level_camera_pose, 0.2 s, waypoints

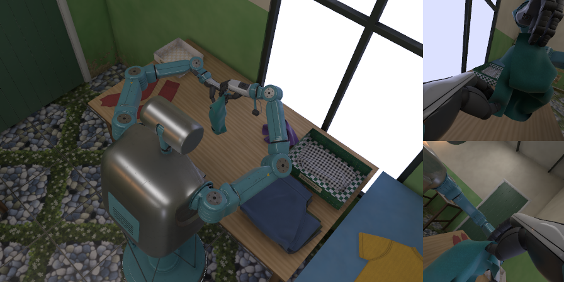R 85 1186 1073, -51 82 26, -73 -57 37, 0, tips 17 43 122, 21 57 125, 4 55 124. L 67 1329 1128, 0 58 -82, -100 0 0, 0, tips 15 -43 122, 22 -56 124, 4 -54 124. Base. Camera 1538, 2 82 58, 100 -3 0
R521797518449582526427443537000t500500500i500500500m500500500 L517832532500558418400500500000t500500500i500500500m500500500 B500500500

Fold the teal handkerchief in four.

R522797517450582527428443539000t501513495i499488495m500496498 L513827535502559419400500497000t502486494i499510496m499502498
